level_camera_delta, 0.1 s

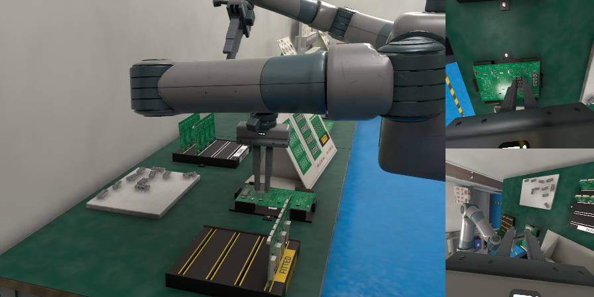R 20 148 1366, -22 71 -67, 22 71 67, 30. L 107 458 1121, 2 100 8, -97 0 24, 15. Base. Camera 516, 0 30 95, 100 -1 0

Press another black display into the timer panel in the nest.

R500501500 L502506499501506500485 B500500500
